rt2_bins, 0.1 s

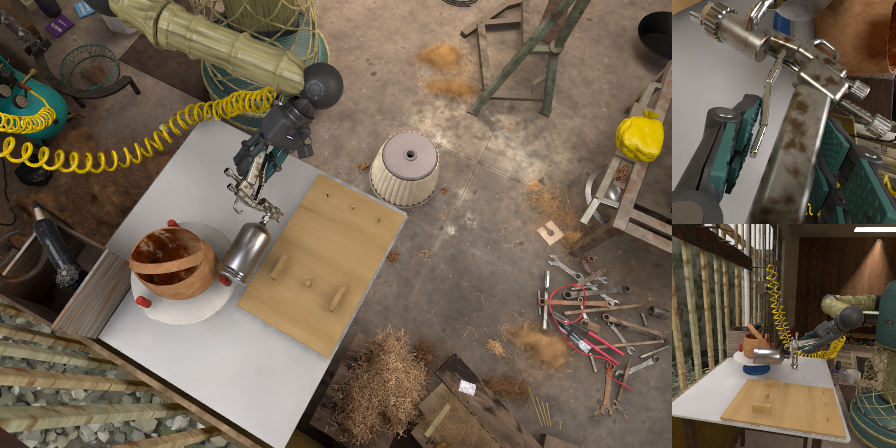R 924 109 165, 39 -65 -65, 6 -68 73, 47. Base. Camera 1395 277 1054, -35 1 -94, 2 100 0

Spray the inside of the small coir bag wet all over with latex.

0 139 128 128 128 128 123 186 128 128 128
